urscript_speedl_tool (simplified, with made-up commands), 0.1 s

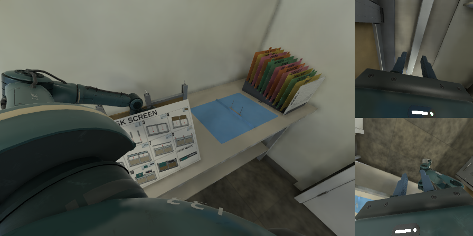R 442 279 -140, 0 100 0, -42 0 -91, 34. L -188 532 467, 1 100 0, 39 0 -92, 38. Base. Head 41 42. Camera 569, 0 67 74, 100 0 0

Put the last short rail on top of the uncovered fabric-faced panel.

right: speedl(in_tool([0.000, 0.000, 0.000, 0.00, 0.00, 0.00]), a=5)
right: rq_move(176)
left: speedl(in_tool([0.002, -0.001, 0.057, 0.00, 0.00, 0.00]), a=5)
left: rq_move(167)
set_base([0.000, 0.000, 0.00])
set_head([0.00, 0.00])
